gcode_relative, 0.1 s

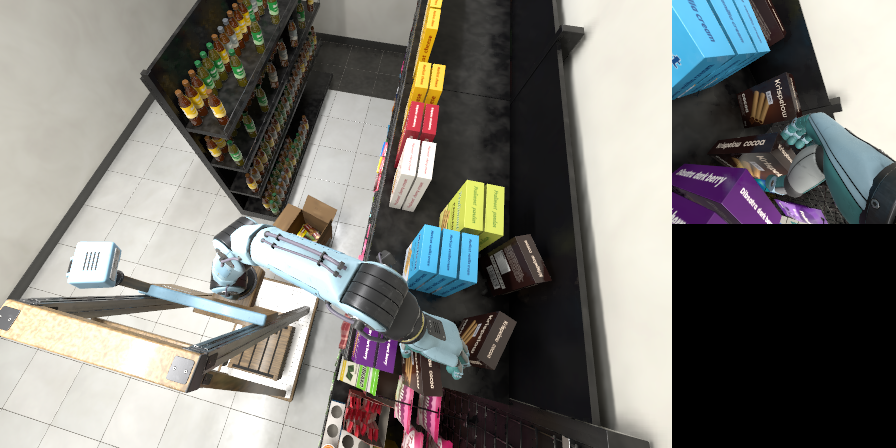R 73 -666 1765, -40 -12 -91, 21 -98 3, 59, tips 15 10 124, 21 84 126, 4 84 125, -12 84 122, -28 87 109. Camera 46 -499 2352, 38 10 -92, 24 -97 -1

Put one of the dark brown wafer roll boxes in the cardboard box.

G91 G1 X-0.8 Y0.0 Z-2.8 A0.2 B0.0 C-0.1 S59.2
M100 (middle) 0.0 -1.2 0.0
